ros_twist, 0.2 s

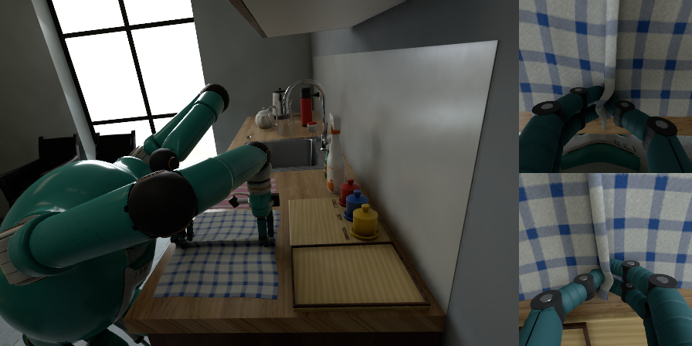R 494 -10 17, 1 1 -100, 4 100 1, 0, tips 0 -9 146, 12 7 147, -12 6 147. L 264 -5 18, 0 -1 -100, -3 -100 0, 0, tips 0 6 146, 12 -9 147, -12 -11 146. Base. Camera 570 -633 456, -11 92 -37, 99 7 -11

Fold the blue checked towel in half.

right_twist: {linear: {x: 0.000, y: 0.000, z: 0.000}, angular: {x: 0.00, y: 0.00, z: 0.00}}
right_gripper: {position: 0.000}
right_thumb: {thumb_x: 0.000, thumb_y: -0.012, thumb_z: 0.005}
right_index: {index_x: 0.000, index_y: -0.013, index_z: 0.000}
right_middle: {middle_x: 0.000, middle_y: -0.014, middle_z: 0.000}
left_twist: {linear: {x: 0.000, y: 0.000, z: 0.000}, angular: {x: 0.00, y: 0.00, z: 0.00}}
left_gripper: {position: 0.000}
left_thumb: {thumb_x: 0.000, thumb_y: 0.016, thumb_z: 0.000}
left_index: {index_x: 0.000, index_y: -0.004, index_z: 0.002}
left_middle: {middle_x: 0.000, middle_y: 0.013, middle_z: 0.001}
cmd_vel: {linear: {x: 0.000, y: 0.000}, angular: {z: 0.00}}
